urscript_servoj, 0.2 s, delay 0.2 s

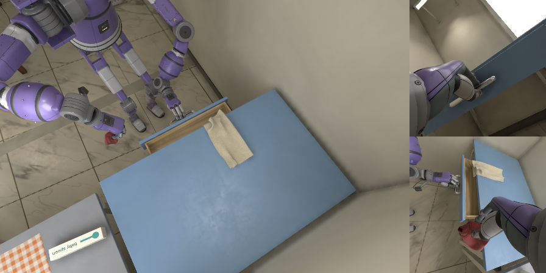R joints 130 68 -107 110 94 -64 -4, 467 -267 943, -22 -20 -95, 68 67 -30, 9, tips 14 32 126, 21 55 126, 4 56 126, -13 48 122. L joints 71 21 -114 80 -58 -76 130, 506 10 701, 76 -18 -62, -61 15 -78, 0, tips 15 -43 123, 20 -52 125, 5 -50 123, -12 -52 122. Torso joints 408. Base. Camera 966 -259 1785, -26 26 -93, 69 72 1
servoj([2.2751, 1.1892, -1.8617, 1.9137, 1.6440, -1.1153, -0.0727]) # right
rq_move(232) # right
set_thumb([0.014, 0.032, 0.126]) # right
set_index([0.021, 0.055, 0.126]) # right
set_middle([0.004, 0.056, 0.126]) # right
set_ring([-0.013, 0.048, 0.122]) # right
servoj([1.2353, 0.3743, -1.9855, 1.3880, -1.0150, -1.3298, 2.2731]) # left
rq_move(255) # left
set_thumb([0.015, -0.043, 0.123]) # left
set_index([0.020, -0.052, 0.125]) # left
set_middle([0.005, -0.050, 0.123]) # left
set_ring([-0.012, -0.052, 0.122]) # left
set_torso([0.408])
set_base([0.000, 0.000, 0.0000])

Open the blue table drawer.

servoj([2.2759, 1.1922, -1.8622, 1.9200, 1.6407, -1.1156, -0.0686]) # right
rq_move(255) # right
set_thumb([0.015, 0.037, 0.124]) # right
set_index([0.021, 0.052, 0.125]) # right
set_middle([0.004, 0.053, 0.126]) # right
servoj([1.1182, 0.4952, -2.0793, 1.6421, -1.1449, -1.5540, 2.1759]) # left
set_thumb([0.019, -0.074, 0.107]) # left
set_index([0.019, -0.034, 0.116]) # left
set_middle([0.005, -0.046, 0.121]) # left
set_ring([-0.012, -0.048, 0.120]) # left
set_base([0.000, 0.000, 0.0002])
